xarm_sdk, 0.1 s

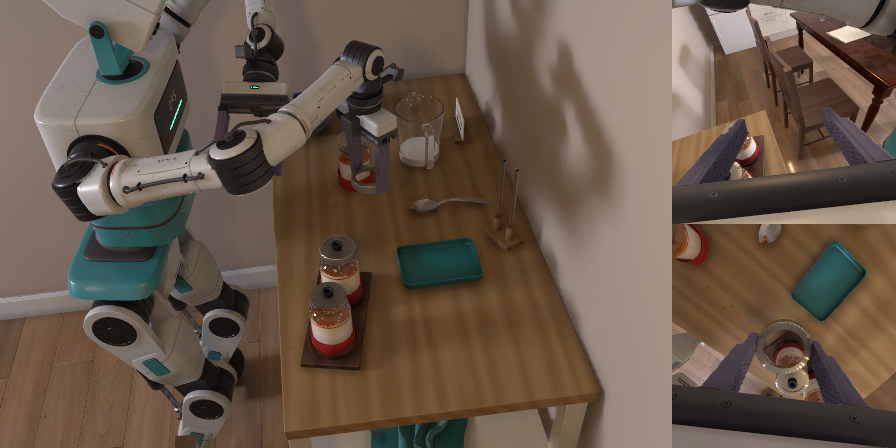R 524 -53 242, 0 0 -100, 63 -78 0, 71. L 303 -121 327, -9 -86 -50, -99 10 0, 104. Base. Camera 596 -1192 1163, -10 73 -67, 100 6 -8
right.set_servo_cartesian([524.4, -53.2, 242.4, -179.9, -0.2, 39.2])
right.set_gripper_position(473)
left.set_servo_cartesian([303.2, -121.5, 327.1, -179.7, -59.9, -96.2])
left.set_gripper_position(693)
base.move(0.0, 0.0, 0.0)

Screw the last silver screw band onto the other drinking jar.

right.set_servo_cartesian([524.3, -53.1, 242.6, -180.0, -0.1, 39.2])
right.set_gripper_position(408)
left.set_servo_cartesian([303.0, -121.3, 327.2, -179.7, -60.0, -96.2])
base.move(0.0, 0.0, -6.2)
